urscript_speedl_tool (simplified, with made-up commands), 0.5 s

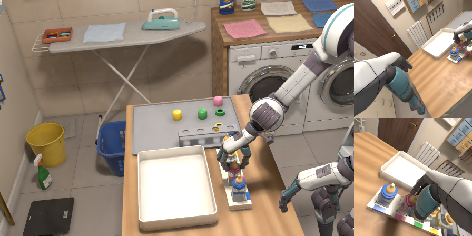R 161 1146 1183, 1 100 -1, -100 1 -2, 42, tips 21 26 153, 30 90 155, 6 87 154. L 324 916 773, 0 100 -1, 99 0 -13, 119, tips 21 14 152, 30 -130 154, 6 -130 154. Base. Camera 1268, -4 60 80, 100 6 0

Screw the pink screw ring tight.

right: speedl(in_tool([0.000, 0.000, 0.000, 0.00, 0.00, 0.00]), a=5)
right: rq_move(162)
right: set_thumb([-0.006, -0.039, 0.008])
right: set_index([-0.001, 0.025, 0.004])
right: set_middle([0.000, 0.008, 0.002])
left: speedl(in_tool([0.000, 0.000, 0.000, 0.00, 0.00, 0.00]), a=5)
left: rq_move(0)
left: set_thumb([0.000, 0.000, 0.000])
left: set_index([0.000, 0.000, 0.000])
left: set_middle([0.000, 0.000, 0.000])
set_base([0.000, 0.000, 0.000])
